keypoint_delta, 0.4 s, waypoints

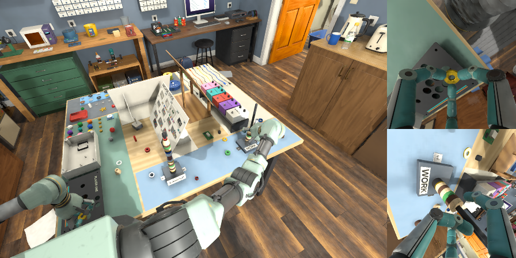R 280 739 701, -12 76 64, -13 -65 75, 50, tips 0 29 102, 31 18 147, -30 18 146. L -514 776 290, -1 100 0, 18 0 -98, 25, tips 0 21 132, 18 -9 132, -18 -9 132. Base. Camera 857, -4 70 71, 100 5 0

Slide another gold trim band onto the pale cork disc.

R536490389500503496498497503t500500500i500500500m500500500 L501364529494501514506500486t500496498i492504495m506502496 B500500500
